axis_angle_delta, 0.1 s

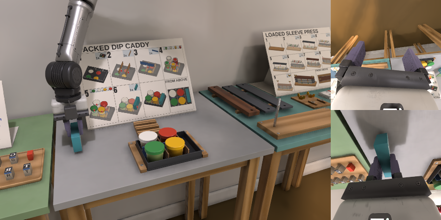R 92 -534 856, 0 0 -100, -34 94 0, 22. L 440 179 1056, 0 0 -100, 0 -100 0, 94. Base. Camera 760 -262 1231, -91 1 -42, 1 100 -1

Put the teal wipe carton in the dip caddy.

right position: 0.0 1.4 3.4; rotation: 0.72 0.45 0.53 0.1; gripper: 0.1
left position: 0.0 0.0 0.0
base: 0.0 0.0 0.0
